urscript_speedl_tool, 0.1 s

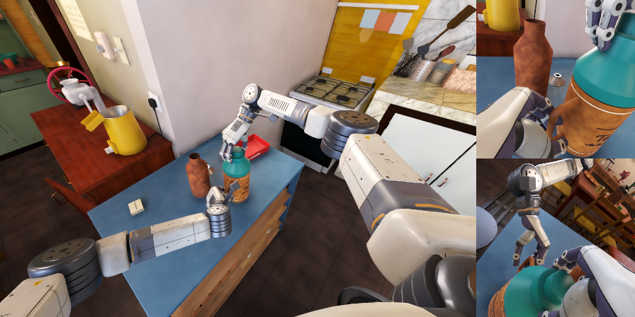R -7 473 531, 1 100 0, -76 1 -64, 55, tips 15 10 124, 24 81 125, 6 80 125, -10 40 61, -21 40 55. L -36 608 445, 46 70 54, 76 0 -65, 18, tips 15 -31 124, 21 -63 125, 4 -64 126, -12 -64 122, -28 -66 110. Base. Head -21 43. Camera 1471, 0 68 73, 100 0 0

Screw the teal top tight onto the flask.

speedl(in_tool([0.000, 0.000, 0.000, 0.03, 0.01, 2.06]), a=5) # right
rq_move(147) # right
set_thumb([0.000, 0.000, 0.000]) # right
set_index([0.000, 0.000, 0.000]) # right
set_middle([0.000, 0.000, 0.000]) # right
set_ring([0.000, 0.000, -0.010]) # right
set_little([-0.005, -0.002, -0.016]) # right
speedl(in_tool([0.000, 0.000, 0.000, 0.00, 0.00, 0.00]), a=5) # left
rq_move(208) # left
set_thumb([0.000, 0.000, 0.000]) # left
set_index([0.000, 0.000, 0.000]) # left
set_middle([0.010, 0.005, -0.008]) # left
set_ring([0.000, 0.000, 0.000]) # left
set_little([0.000, 0.000, 0.000]) # left
set_base([0.000, 0.000, 0.00])
set_head([0.00, 0.00])
